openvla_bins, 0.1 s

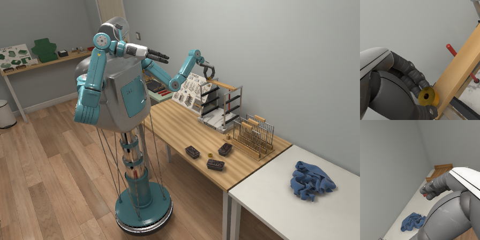R -97 -267 1063, 67 7 74, 68 33 -65, 96, tips 15 -12 123, 21 106 124, 4 106 125. L 222 -326 1914, 9 85 52, -91 28 -30, 23, tips 15 -26 125, 23 -66 125, 7 -62 126. Base. Camera 1871, -8 -85 -52

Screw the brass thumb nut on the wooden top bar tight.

128 128 128 128 128 128 255 128 128 128 128 128 128 128 128 128 128 128 128 128 128 128 12 128 126 127 128 129 128 128 130 127 128 128 128
